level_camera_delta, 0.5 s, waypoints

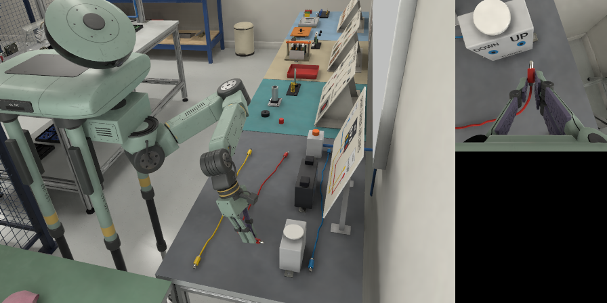R 6 834 813, 33 92 -23, -57 0 -82, 13. Base. Camera 918, -4 55 83, 100 7 0

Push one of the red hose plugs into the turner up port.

R517517489509469517487 B500500500
